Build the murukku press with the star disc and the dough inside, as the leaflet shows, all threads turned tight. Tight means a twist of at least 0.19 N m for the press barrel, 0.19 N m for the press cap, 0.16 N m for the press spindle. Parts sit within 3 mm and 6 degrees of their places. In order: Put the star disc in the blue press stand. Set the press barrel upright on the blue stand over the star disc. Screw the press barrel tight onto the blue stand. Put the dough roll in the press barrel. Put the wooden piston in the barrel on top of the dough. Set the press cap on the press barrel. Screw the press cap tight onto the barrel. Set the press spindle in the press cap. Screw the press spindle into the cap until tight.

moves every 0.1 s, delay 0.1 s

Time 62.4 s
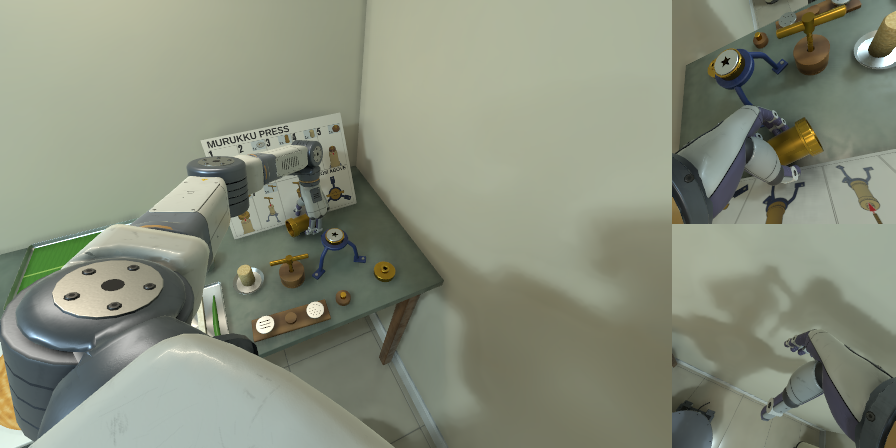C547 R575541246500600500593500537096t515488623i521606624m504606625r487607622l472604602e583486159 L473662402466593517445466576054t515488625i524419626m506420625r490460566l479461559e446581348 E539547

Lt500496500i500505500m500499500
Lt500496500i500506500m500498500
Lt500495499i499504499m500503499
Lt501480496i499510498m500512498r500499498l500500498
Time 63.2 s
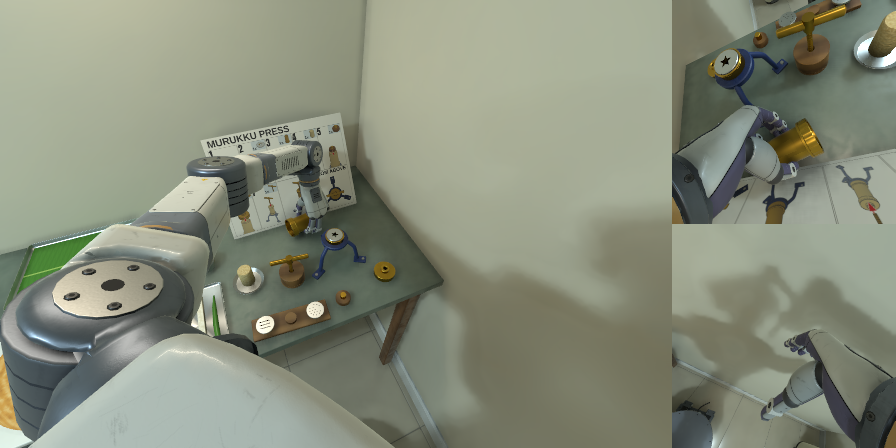C547 R575541246500600500593500537096t515488623i521606624m504606625r487607622l472604602e583486159 L473662402466593517445466576043t515482624i524425625m507424625r490460563l479460557e446581348 E539547

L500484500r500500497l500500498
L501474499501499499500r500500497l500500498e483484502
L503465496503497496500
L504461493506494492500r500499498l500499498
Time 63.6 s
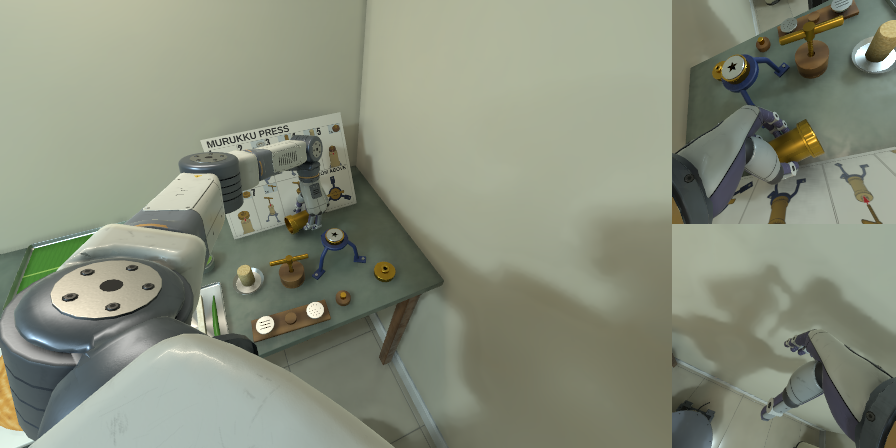C547 R575541246500600500593500537096t515488623i521606624m504606625r487607622l472604602e583486158 L473657402466593517444466576043t515482624i524425626m506424625r490460560l479460554e443578348 E539547

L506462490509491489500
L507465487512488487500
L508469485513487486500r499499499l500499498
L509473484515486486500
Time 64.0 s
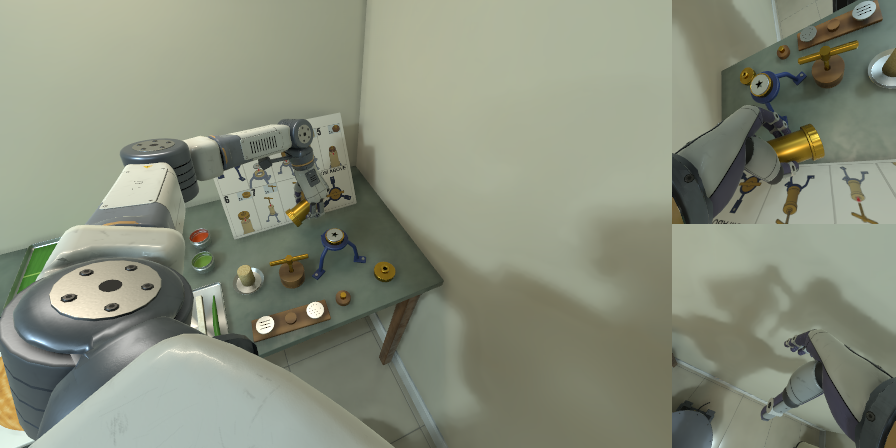C547 R575541246500600500593500537096t515488623i521606624m504606625r487607622l472604602e583486159 L476642399477594526431466564042t515482624i524426626m506424625r490459558l479459552e424570344 E539547

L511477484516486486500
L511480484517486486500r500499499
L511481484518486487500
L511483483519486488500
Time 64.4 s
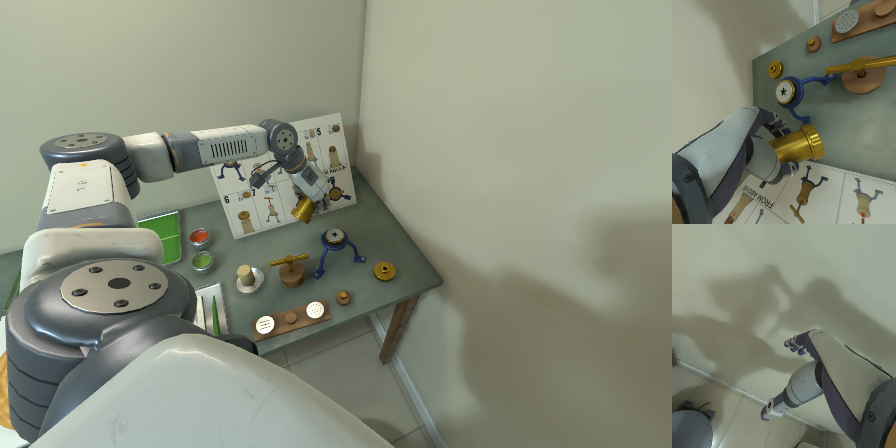C547 R575541246500600500593500537096t515488623i521606624m504606625r487607622l472604602e583486159 L480633394488589543414469540042t515482624i524426626m506424625r490458557l478458551e406563335 E539547

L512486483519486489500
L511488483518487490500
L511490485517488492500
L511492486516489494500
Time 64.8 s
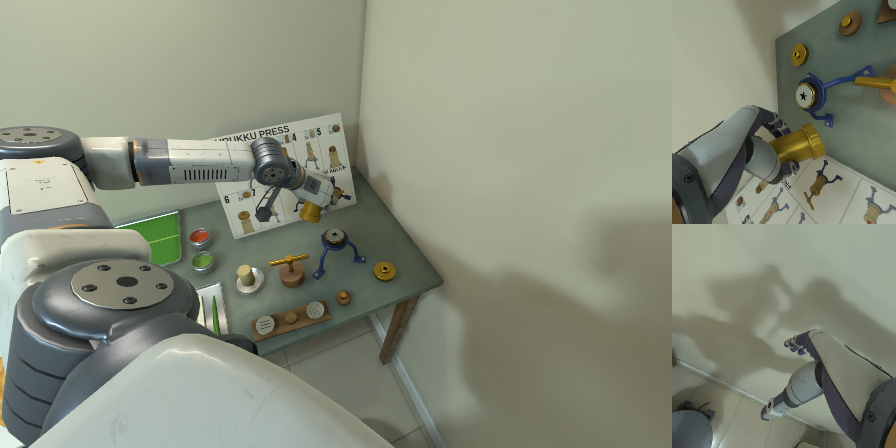C547 R575541246500600500593500537096t515488623i521606624m504606625r487607622l472604602e583486159 L485627388490577564404475514042t516482624i525426626m506424625r490458556l478458551e398557329 E539547

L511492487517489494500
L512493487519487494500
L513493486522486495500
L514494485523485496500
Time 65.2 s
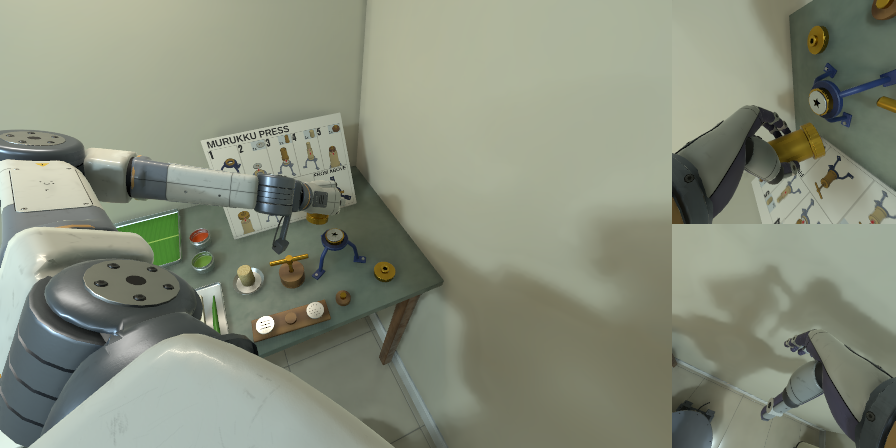C547 R575541246500600500593500537096t515488623i521606624m504606625r487607622l472604602e583486159 L489624383484561578402482493042t516482624i525426626m506425625r490458556l478458551e398559329 E539547

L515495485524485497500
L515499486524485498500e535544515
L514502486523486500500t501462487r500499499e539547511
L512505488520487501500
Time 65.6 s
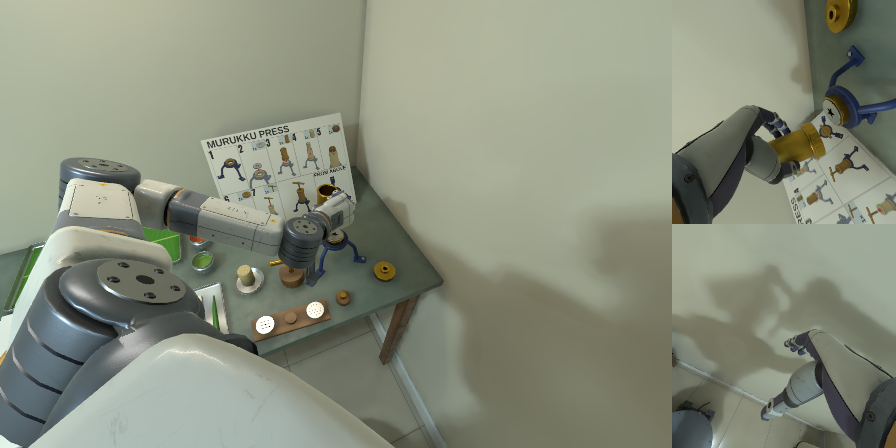C547 R575541246500600500593500537096t515488623i521606624m504606625r487607622l472604602e583486159 L494622377468535588405493469042t517482624i525426626m506425625r490458556l478458551e409575334 E539547

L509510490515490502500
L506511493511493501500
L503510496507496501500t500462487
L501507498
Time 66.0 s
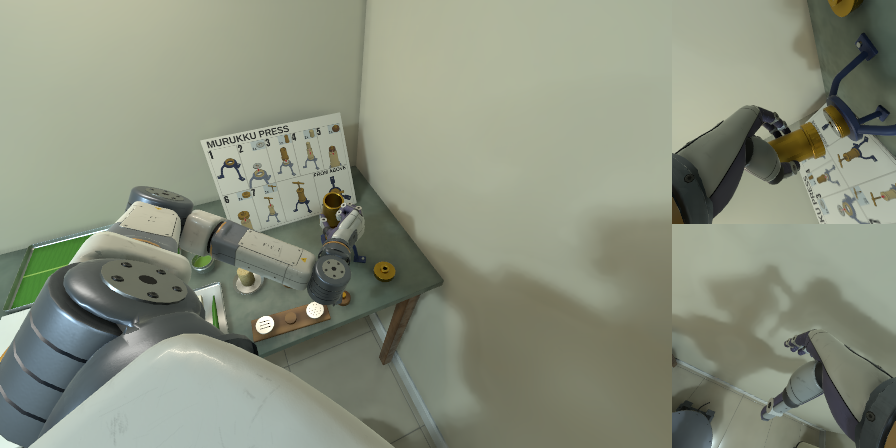C547 R575541246500600500593500537096t515488623i521606624m504606625r487607622l472604602e583486159 L497625373455514588411501455042t517482624i525426626m506425625r490457556l478458551e421590335 E539547

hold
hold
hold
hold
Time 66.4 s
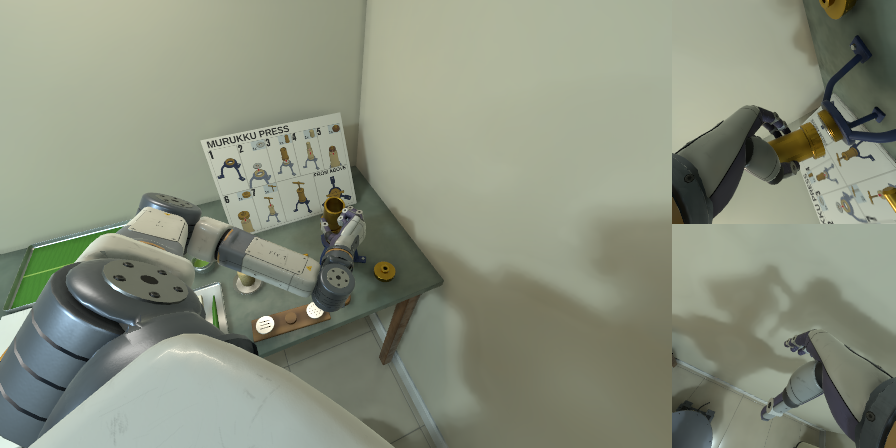C547 R575541246500600500593500537096t515488623i521606624m504606625r487607622l472604602e583486159 L498627373454512588412502453042t516482624i525426626m506425625r490457556l478458551e423592335 E539547

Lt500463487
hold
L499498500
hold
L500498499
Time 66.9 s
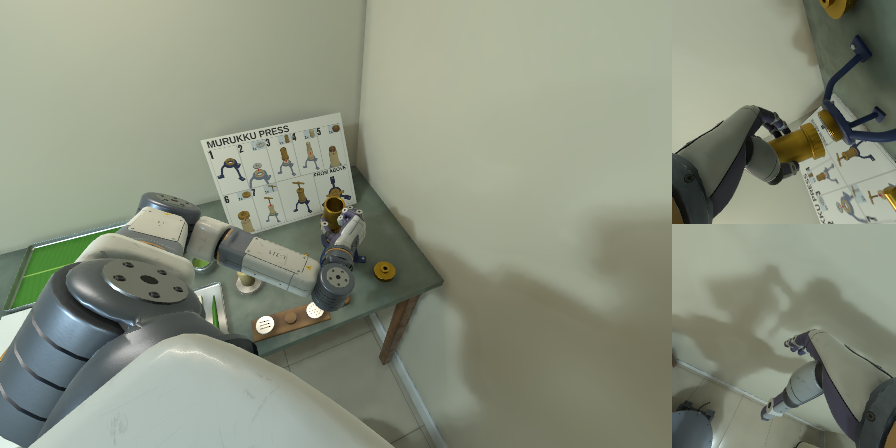C547 R575541246500600500593500537096t515488623i521606624m504606625r487607622l472604602e583486159 L498627373454512588412502453042t516482624i525426626m506425625r490457556l478458551e423592335 E539547

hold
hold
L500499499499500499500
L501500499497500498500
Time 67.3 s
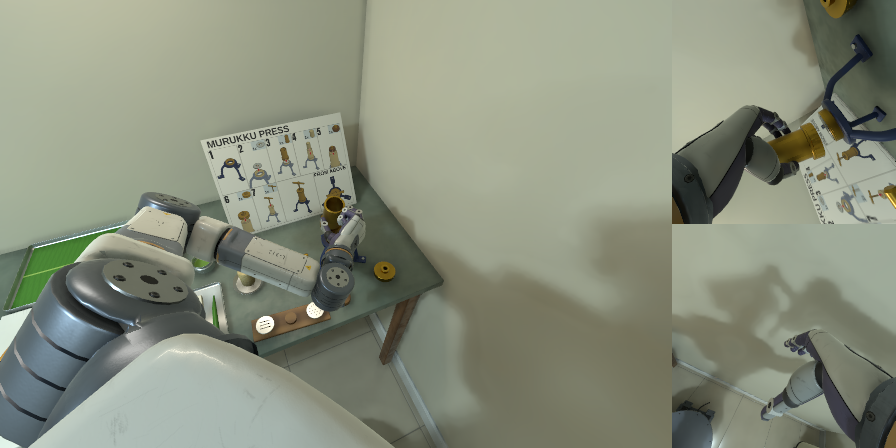C547 R575541246500600500593500537096t515488623i521606624m504606625r487607622l472604602e583486159 L498626373454512588412502453042t516482624i525426626m506425625r490457556l478458551e423592335 E539547

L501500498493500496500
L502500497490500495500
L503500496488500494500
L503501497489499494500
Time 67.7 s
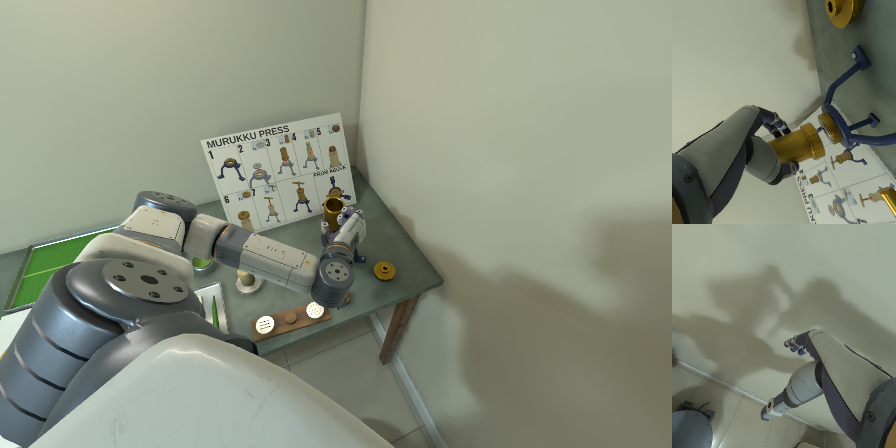C547 R575541246500600500593500537096t515488623i521606624m504606625r487607622l472604602e583486159 L498627372455522586412502453042t515482624i525426626m506425625r490457556l478458551e421591335 E539547

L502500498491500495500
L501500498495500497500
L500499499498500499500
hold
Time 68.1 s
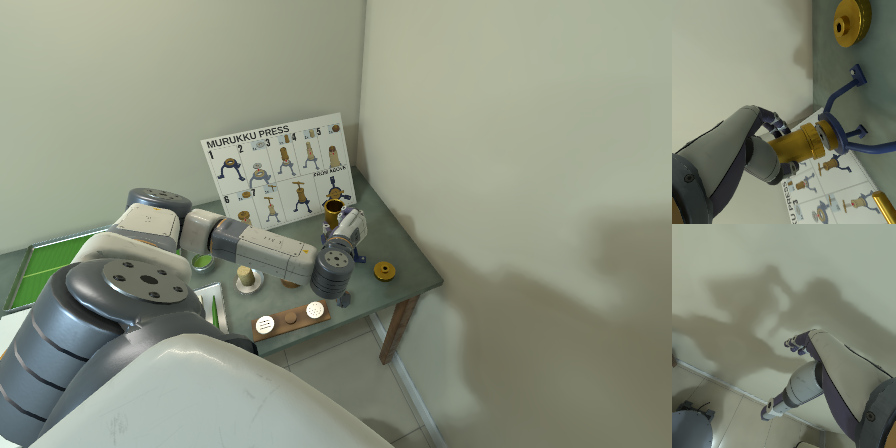C547 R575541246500600500593500537096t515488623i521606624m504606625r487607622l472604602e583486159 L499629371456536582412502452042t515482624i525426626m506424625r490457556l478458551e420589335 E539547

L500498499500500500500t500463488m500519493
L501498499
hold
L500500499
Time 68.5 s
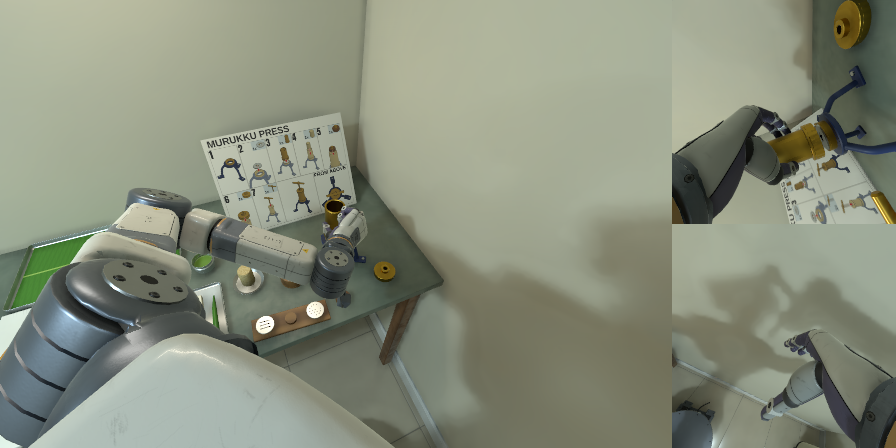C547 R575541246500600500593500537096t515488623i521606624m504606625r487607622l472604602e583486159 L499629371456537582412502452042t515482624i525426626m506424625r490457556l478458551e420589335 E539547

L500502499500500500500
L500504499
L500506499
L499507498
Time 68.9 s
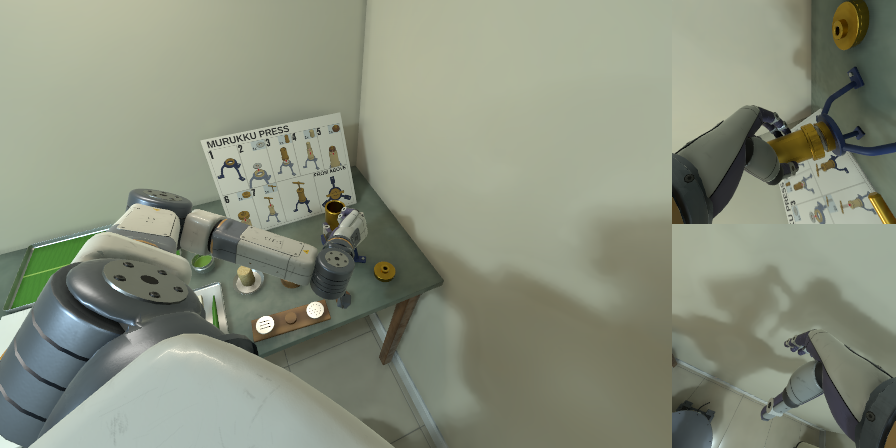C547 R575541246500600500593500537096t515488623i521606624m504606625r487607622l472604602e583486159 L499630371456537582412502452042t514482624i525426626m507424625r490457556l478458551e420590335 E539547

L500505499500500500500
L500503499499501500500
L499502499499503500500
L499500497500507500500
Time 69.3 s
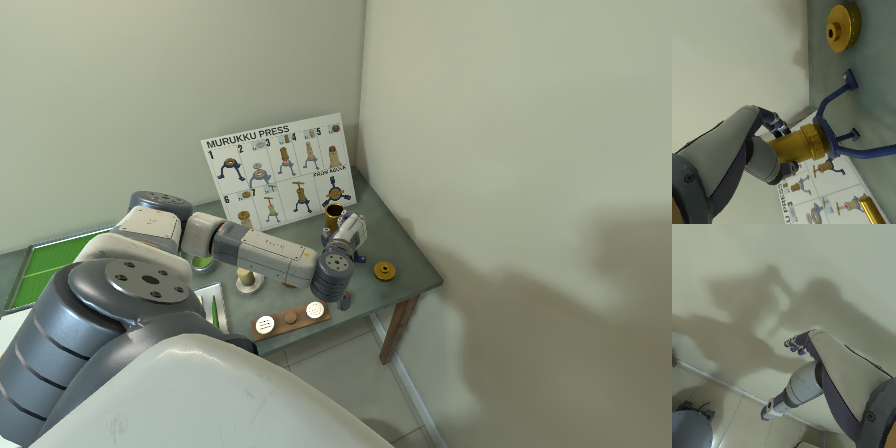C547 R575541246500600500593500537096t515488623i521606624m504606625r487607622l472604602e583486159 L499632371457537582412502453042t514482624i524426626m506425625r490457556l478458551e420590334 E539547

L498500497500511501500
L497500497500516501500
L495500496500522500500t502463488
L494500496500526500500
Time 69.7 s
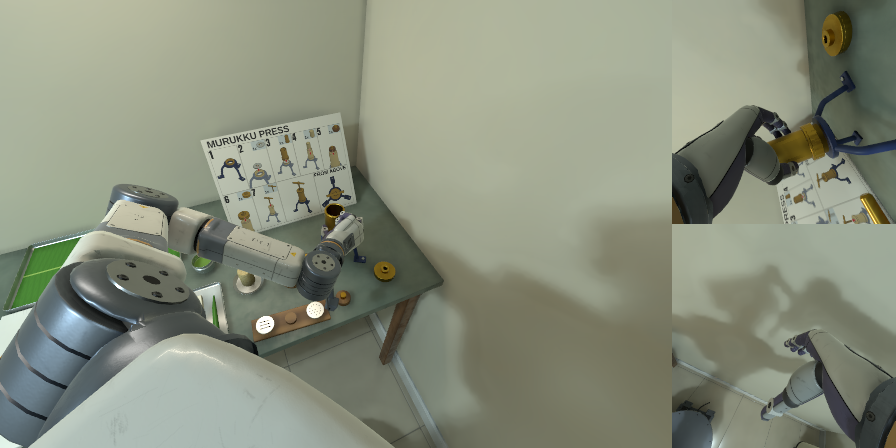C547 R575541246500600500593500537096t515488623i521606624m504606625r487607622l472604602e583486159 L499632371469537588406502466042t514482624i524426626m506425625r490457556l478458551e414585333 E539547

L494499497499527500500
L494499497499525501500
L495500497500520501500
L496498497500513501500
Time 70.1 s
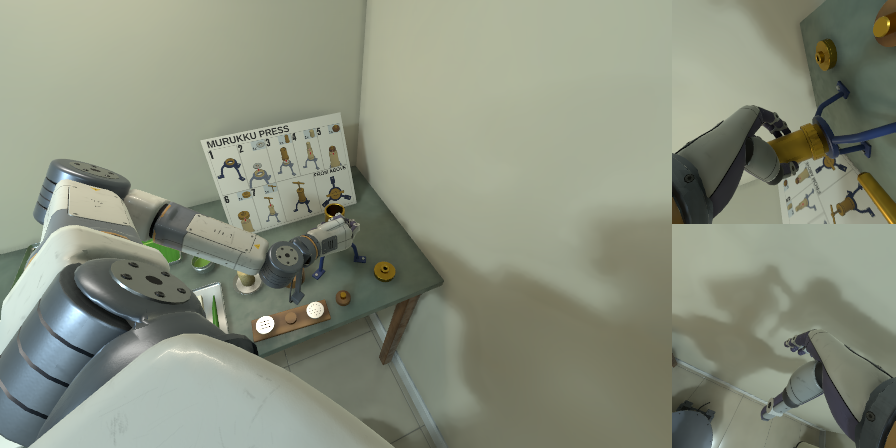C547 R575541246500600500593500537096t515488623i521606624m504606625r487607622l472604602e583486158 L498632371502537593400502501042t514482624i524426626m506425625r490457556l478458551e402570330 E539547

L498495497500506500500
L499494497500502500500
hold
hold
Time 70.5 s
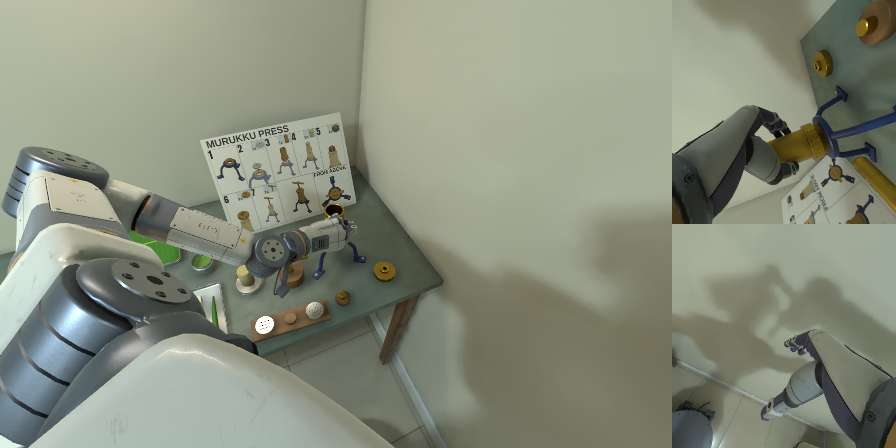C547 R575541246500600500593500537096t515488623i521606624m504606625r487607622l472604602e583486158 L497632370513538592401502513042t515482624i525426626m506424625r490457556l478458551e398566328 E539547

hold
L499496497t500480496i498511498m500510497
L499496498501501500500t499500500i499500500m500501500
L498496498t500502500i500498500m500498500
L498495498t500504500i500496500m500496500
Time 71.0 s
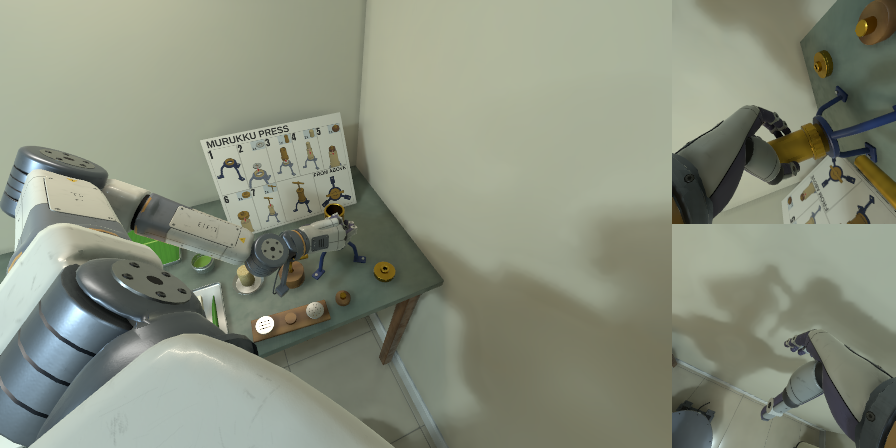C547 R575541246500600500593500537096t515488623i521606624m504606625r487607622l472604602e583486158 L497632371514538591401502515045t516484624i524425626m507423626r490457556l478458551e398565328 E539547

L498493499500499500500t500509499i500491499m500491499r500501502l500501501
L500490500t500507500m500491499r500503503l500502505
L501483501500499500500t499503500i499496500m500497500r500502506l500501504
L501478501499498500500t499499500i499500500m500502500r500501504l501502504
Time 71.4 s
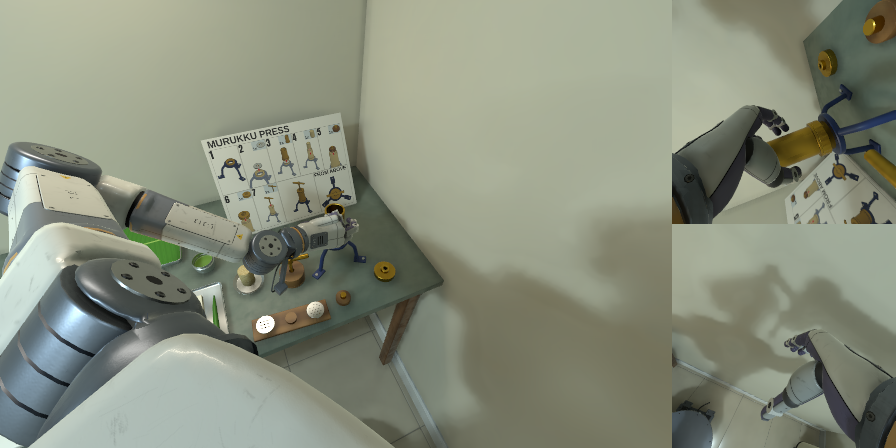C547 R575541246500600500593500537096t515488623i521606624m504606625r487607622l472604602e583486159 L497628370513538592401502514062t516491624i524416625m507414625r490459558l478460554e398563328 E539547

L501479502495493500500l501501504
L502484502489488500500i500501500r500500502l501501504
L503488503483482500500t500499500r500500502l500500503
L503491504478477499500r500500502
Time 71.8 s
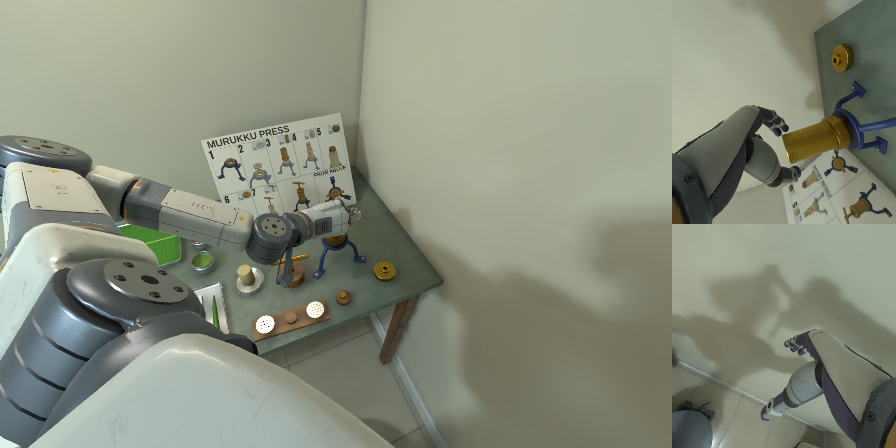C547 R575541246500600500593500537096t515488623i521606624m504606625r487607622l472604602e583486159 L497621371502547588400502502059t515490624i524417625m507416625r490460563l479461558e397561328 E539547

L504494504475474497500r500500502
L503496504474473495500r500500502e519507516
L502497504474472492500r500500502e517506514
L501497505476472490500e514505511
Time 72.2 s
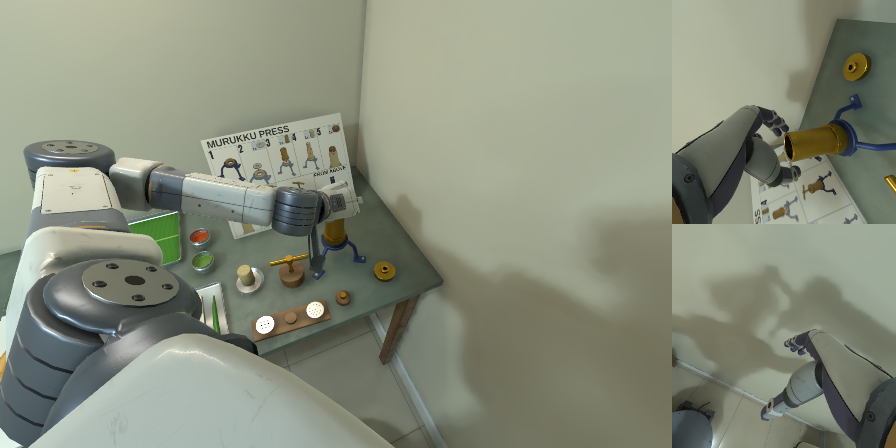C547 R575541246500600500593500537096t515488623i521606624m504606625r487607622l472604602e583487159 L497619372478575563407502465058t515490624i524417625m507416625r490460565l478461559e403565333 E539547

L500500505477472487500
L500500506478472485500
L499502506480473483500
L498503505483474482500
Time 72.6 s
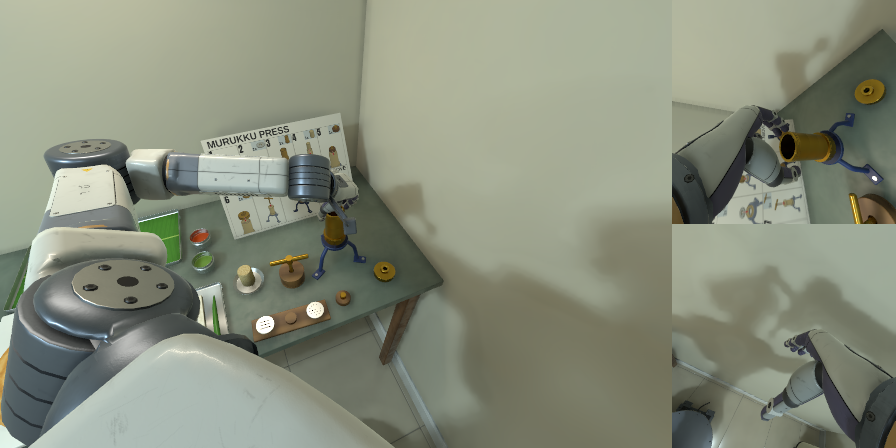C547 R575541246500600500593500537096t515488623i521606624m504606625r487607622l472604602e583486159 L497620373477594525428501430058t515490624i524417625m507416625r490460566l478461559e408566336 E539547

L497505504486476482500
L498505503490481484500
L498506502494487489500
L499506502496492494500
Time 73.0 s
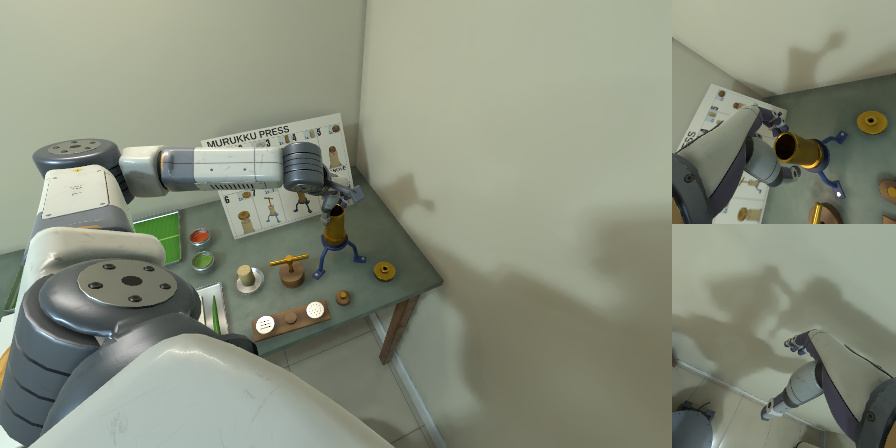C547 R575541246500600500593500537096t515488623i521606624m504606625r487607622l472604602e583486159 L497622373496600502453500411058t515490624i524417625m507416625r490460566l478461559e406565335 E539547

L500504501
L500502500
hold
hold
hold
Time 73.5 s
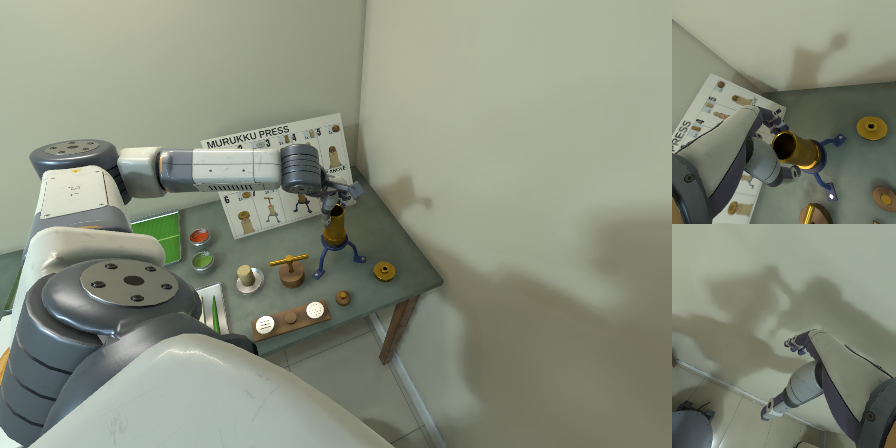C547 R575541246500600500593500537096t515488623i521606624m504606625r487607622l472604602e583486159 L497623374500600500458500409058t515490624i524417625m507416625r490460566l478461559e405565334 E539547

hold
hold
L501501500
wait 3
L499500500t500494500i500505500m500505500
L499500501501501500500
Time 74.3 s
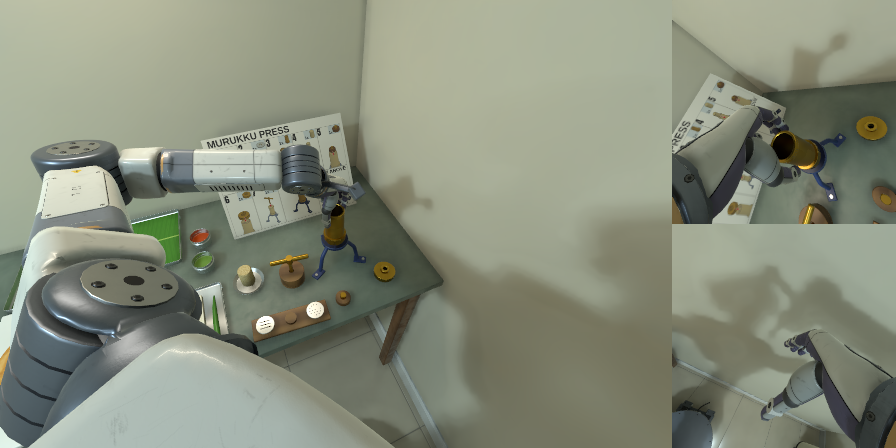C547 R575541246500600500593500537096t515488623i521606624m504606625r487607622l472604602e583486159 L497624374500600500458500409058t515490624i524417625m507416625r490460566l478461559e405565334 E539547

Li500505500m500505500
L500500500500501499500t500496500i500505500m500505500
L500500500500502499500t500496500i500501500m500505500
L500500500500503500500t500501500m499500500
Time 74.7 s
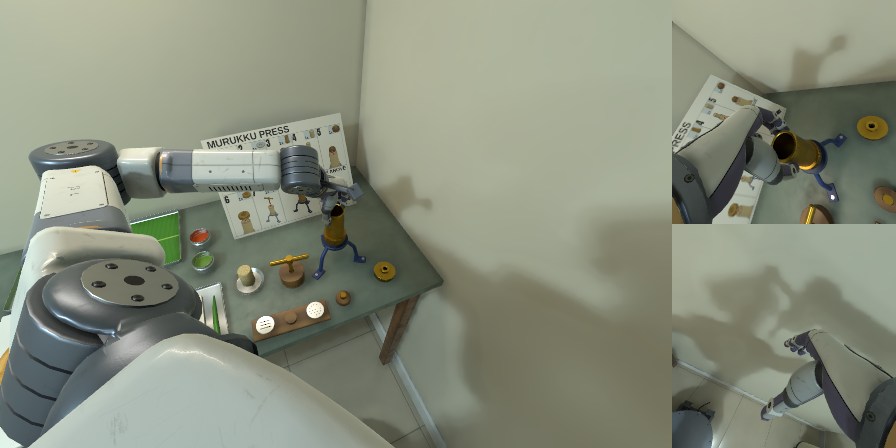C547 R575541246500600500593500537096t515488623i521606624m504606625r487607622l472604602e583486159 L497624374500600500457500410047t515484624i524422626m507423625r490460566l478461559e405565334 E539547

L500500499500508500500t501493499i499504499m500502499r500500499l501500499
L500500500500514500500t501486498i499509499m500506498r500500497l501500497
L499500500500525500500t501480496i499511498m500510497
L499500499500535500500t500482497m500509498r500500497l501500497
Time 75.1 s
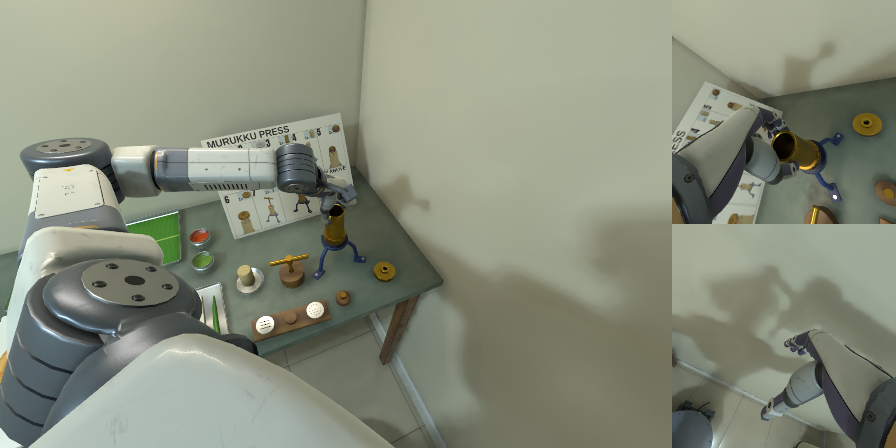C547 R575541246500600500593500537096t515488623i521606624m504606625r487607622l472604602e583486159 L497624374500600500447500415044t516482624i524423625m506424625r490460565l479461558e403564333 E539547

L499500499500539500500t500481496i499512498m500510498r500500497l501499497
L500500500500539500500r500500497
L500500500500538500500m500511497r500500497l500500498
L500500500500539500500r500500497l500500498
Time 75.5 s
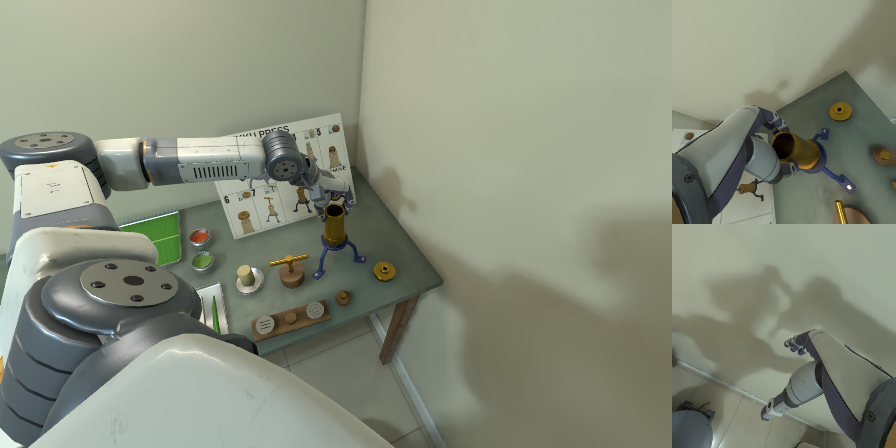C547 R575541246500600500593500537096t515488623i521606624m504606625r487607622l472604602e583486159 L497624374500600500412500453043t515481624i524423625m506424625r490460561l479460554e401561331 E539547

L500500500500541500500
L499500499500542500500
L499500499500547500500r499499499l500499499e525516516
L499500499500551500500
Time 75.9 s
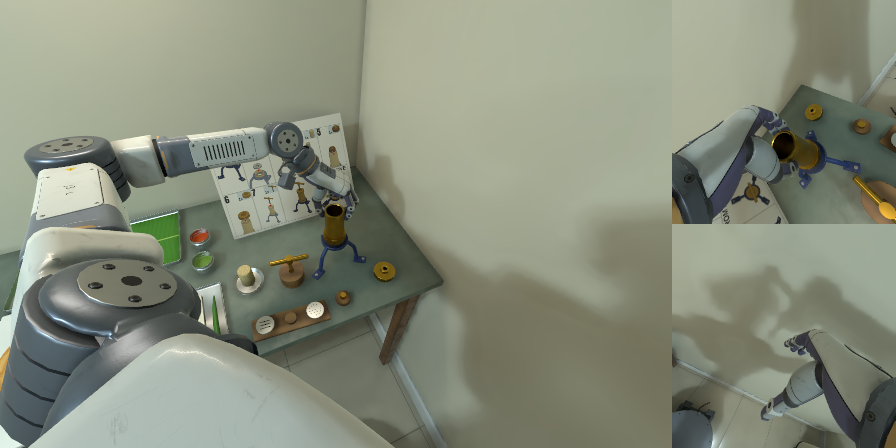C547 R575541246500600500593500537096t515488623i521606624m504606625r487607622l472604602e583486159 L497624374500600500400500508042t515481624i524423625m506424625r491460558l479460553e406565335 E539547

L499500499500555500500
L499500499500556500500r500499499l500499499
L499500499500555501500e548509520
L499500499500555501500
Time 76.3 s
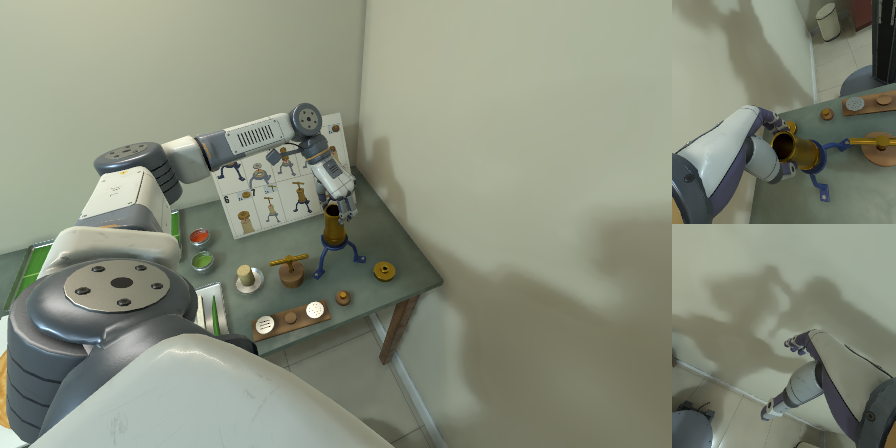C547 R575541246500600500593500537096t515488623i521606624m504606625r487607622l472604602e583486159 L497624374501600500433501574042t514481624i524424625m506424625r490459557l478459552e421572343 E539547

L499500499500556501500t503481497m500510498r500499499e545498515
L499500499500555501500e539485514
L499500499500555501500e533473513
L499500500500554501500t503479496i499509499r500499500e528466511
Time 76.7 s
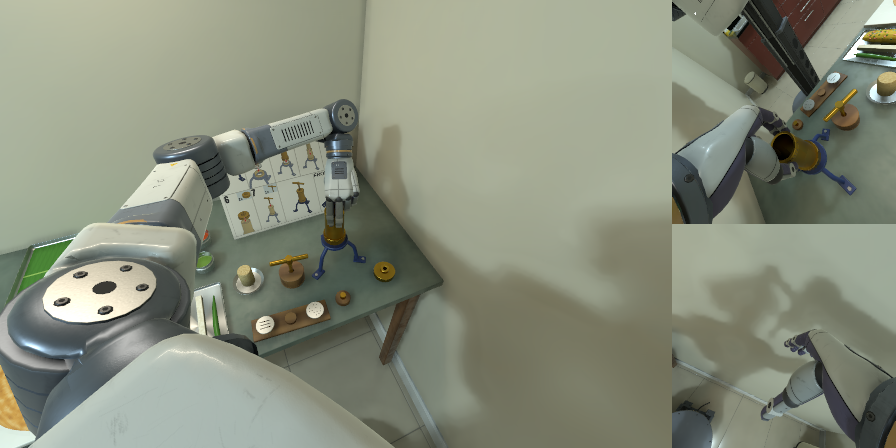C547 R575541246500600500593500537096t515488623i521606624m504606625r487607622l472604602e583486159 L497624374501600500505500600043t514483624i524425625m506425625r490458556l478459551e439571350 E539547

L499500500500548500500e521468508
L498500500500539500500e514472505
L498500500500524501500
L498500500500510501500
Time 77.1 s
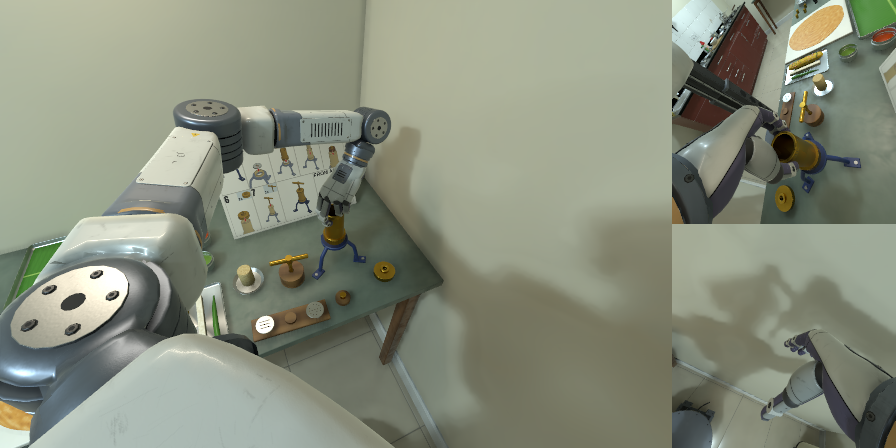C547 R575541246500600500593500537096t515488623i521606624m504606625r487607622l472604602e583486159 L497624374500600500567500574043t515482624i524425626m506425625r490457556l478459551e448558353 E539547

hold
hold
hold
Lt501487498i499506499m500505499
L498500500500498500500t500498500i500501500m500501500
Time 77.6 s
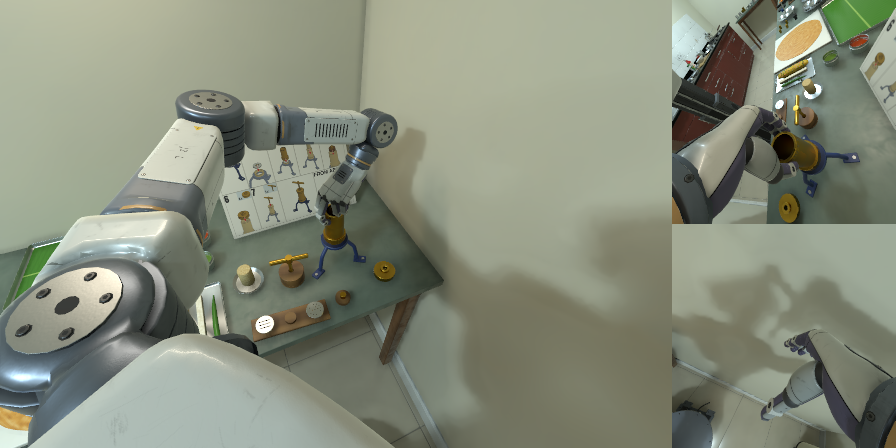C547 R575541246500600500593500537096t515488623i521606624m504606625r487607622l472604602e583486159 L497623374500600500574500568043t514483624i524425626m506425625r490457556l478459551e449556353 E539547

L498500500500497500500t500502500i500498500m500498500
L499500500500496500500t500503500i500496500m500496500
L499501500500492500500t501503500i500495500m500495500e499498500
L500501500500484499500m500497500
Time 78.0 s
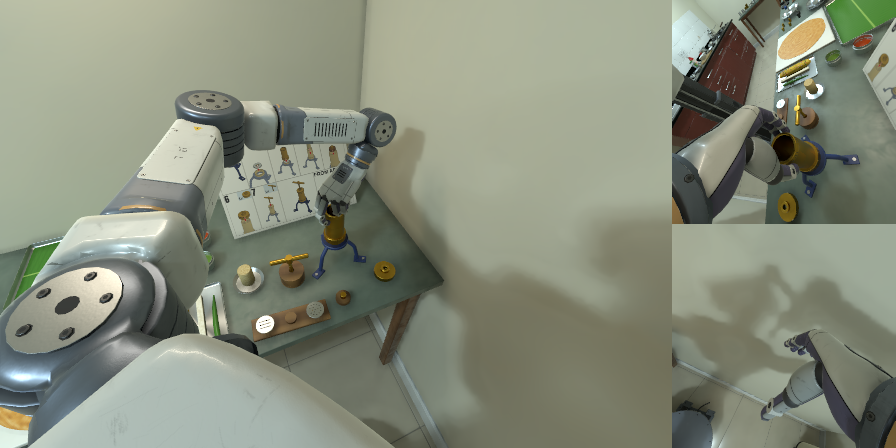C547 R575541246500600500593500537096t515488623i521606624m504606625r487607622l472604602e583487159 L497623374499600500571500571050t514486624i524422626m506422625r490457556l478459551e449556353 E539547

L500500500500466499500
L500501500500449500500r500502504l501502502
L499500500500439500500r500501504l500502505e468504494
L499500500500438499500r500503504l500502505
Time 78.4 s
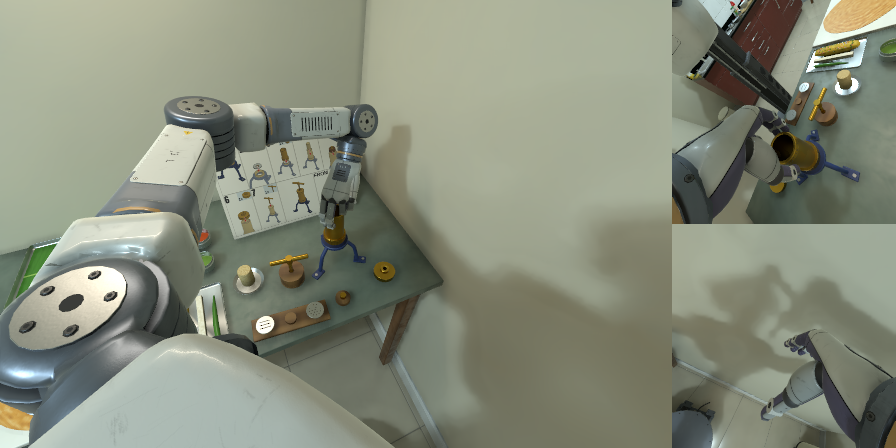C547 R575541246500600500593500537096t515488623i521606624m504606625r487607622l472604602e583486159 L497624374499600500524500597053t514488625i524419626m506420625r490458558l479460552e445558353 E539547

L499499500500437499500t501499500m501500500r500501505
L500500499500438499500r500501505e448496483
L500499499500438499500r500499503l501500502
L500499499500437499500r500500502
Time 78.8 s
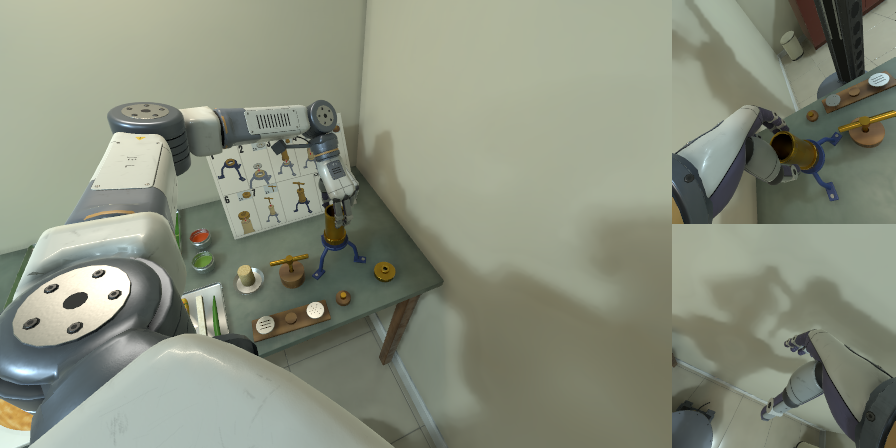C547 R575541246500600500593500537096t515488623i521606624m504606625r487607622l472604602e584486159 L497624374499600500440499580053t515487625i524419626m506420625r490460564l478461557e427558348 E539547

L500499500500443499500
L500500500500446499500l500500502
L500500499501453499500
L501500499501459499500
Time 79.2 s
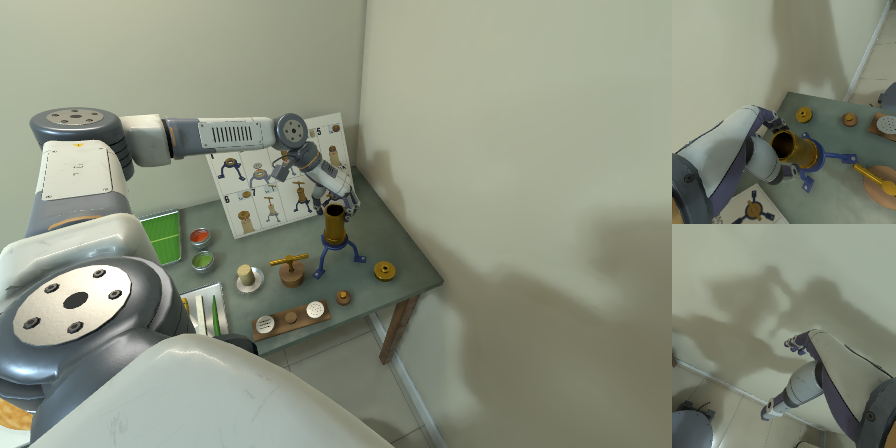C547 R575541246500600500593500537096t515488623i521606624m504606625r487607622l472604602e584486159 L497624374499600499401499512053t515487625i524419626m507419625r490460566l479461559e409556339 E539547

L501499499501463499500
L500500500500465499500
L500500499500465499500
L500500500500466500500
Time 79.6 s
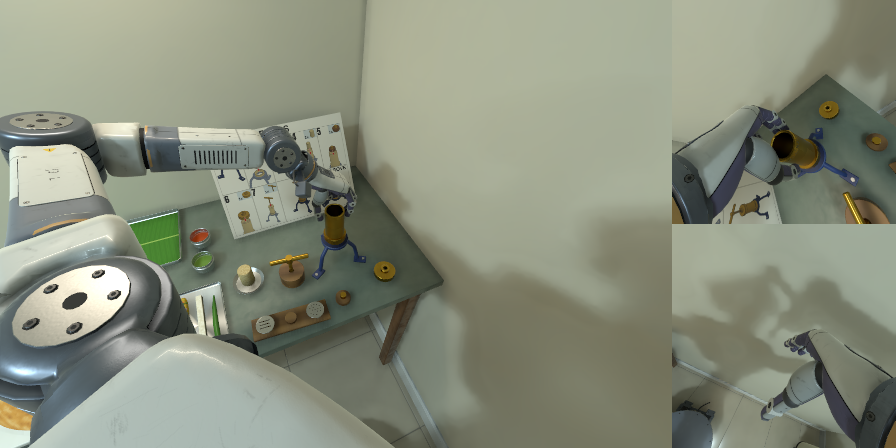C547 R575541246500600500593500537096t515488623i521606624m504606625r487607622l472604602e583486159 L497624374500600500408500461053t515487625i524419626m507420625r490460566l479461560e402554333 E539547

L501500500500465500500e503499503
L501500501500463500500
L501499501500458500500
L500500501500452500500
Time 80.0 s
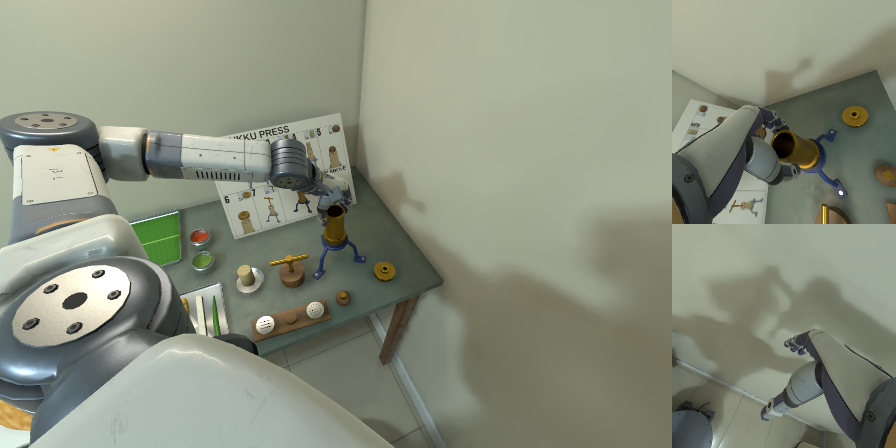C547 R575541246500600500593500537096t515488623i521606624m504606625r487607622l472604602e583486159 L497624374500600500439500421053t515487625i524419626m507420625r490460566l479461560e403555334 E539547

L501500501501446500500
L501500500501441500500e545508528
L501500500500437500500
L501500501500438501500
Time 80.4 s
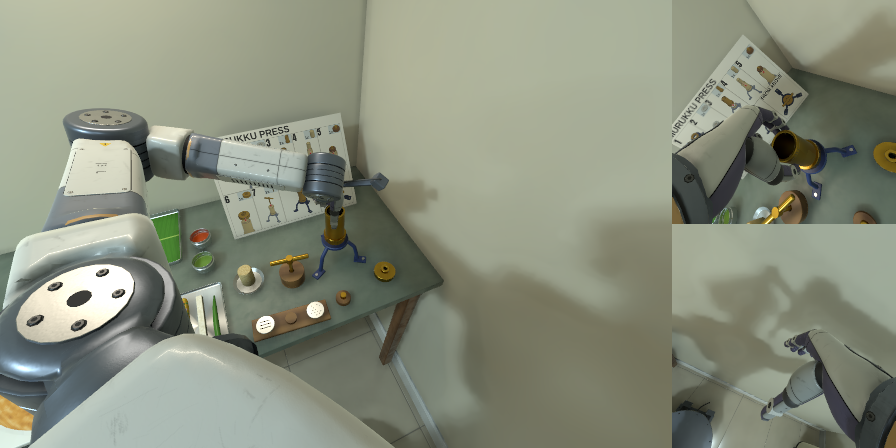C547 R575541246500600500593500537096t515488623i521606624m504606625r487607622l472604602e583486159 L497624374501600501513500401053t515487625i524419626m507420625r490460566l479461560e416558342 E539547

L500500500499438501500e553512519
L500501499499438501500e550507515
L500500499499446501500e541497511
L500500499499458501500e531488508
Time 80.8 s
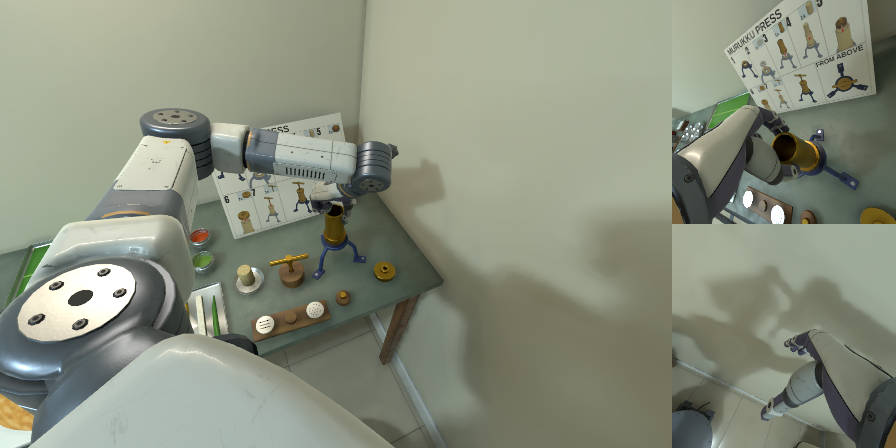C547 R575541246500600500593500537096t515488623i521606624m504606625r487607622l472604602e583486159 L497624374501600501584500446053t515487625i524419626m507420625r490460566l479461560e436562350 E539547

L500499500499474501500
hold
hold
hold
